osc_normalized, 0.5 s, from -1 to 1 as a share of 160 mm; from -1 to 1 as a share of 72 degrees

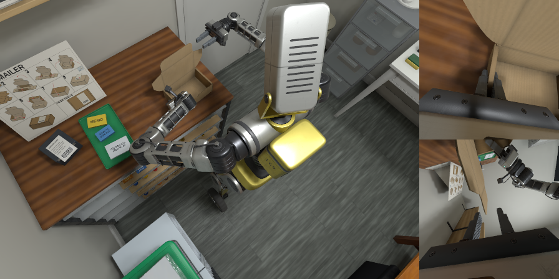R 559 -72 1093, -12 99 0, -99 -12 1, 35. L 485 166 900, 64 7 -76, 12 -99 0, 9. Base. Camera -73 398 1921, 25 -24 -94, -59 -80 5

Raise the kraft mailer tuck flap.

[0.049, 0.321, 0.002, -0.006, 0.012, -0.013, 1.00, 0.000, 0.000, 0.000, 0.000, 0.000, 0.000, 1.00, 0.000, 0.000, 0.000]
